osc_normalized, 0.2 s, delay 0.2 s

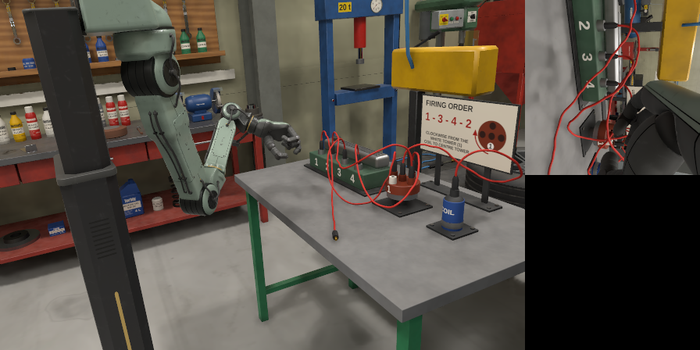R 546 114 182, 16 -76 -63, 99 15 7, 15, tips 23 32 128, 23 81 130, 8 52 89, -14 49 80. Base. Camera -153 -1023 575, 43 85 -32, 88 -47 -8

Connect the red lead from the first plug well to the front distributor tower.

[-0.038, -0.299, -0.052, 0.000, -0.002, -0.163, 0.73, 0.000, 0.000, 0.000, 0.000, 0.000, 0.000, 0.000, 0.000, 0.000, 0.000, 0.000, 0.000, 0.000, 0.000, 0.000]
